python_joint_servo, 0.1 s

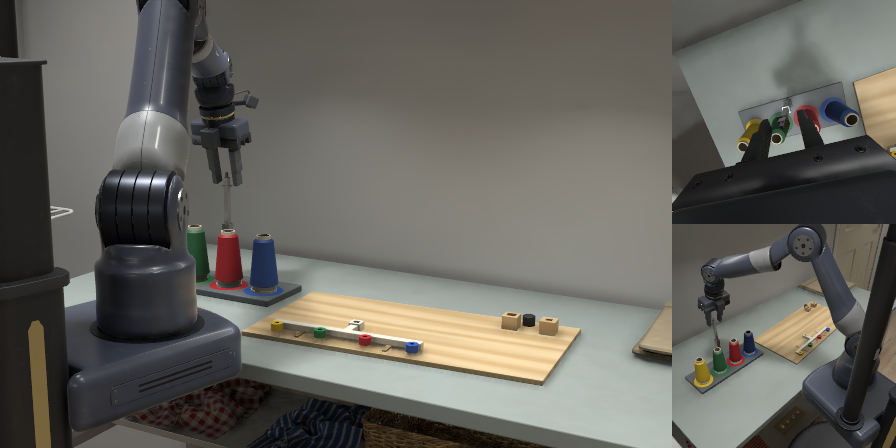R joints -38 40 68 -5 61 28, 517 337 217, 21 6 -98, 22 -98 -1, 39. Torso joints 462. Camera -758 -1106 544, 73 65 -21, 67 -74 0
arm.servo_j([-0.667, 0.697, 1.179, -0.093, 1.067, 0.488])
arm.gripper.move(0.039)
torso.move(0.462)

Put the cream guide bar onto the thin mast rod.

arm.servo_j([-0.667, 0.682, 1.161, -0.092, 1.100, 0.484])
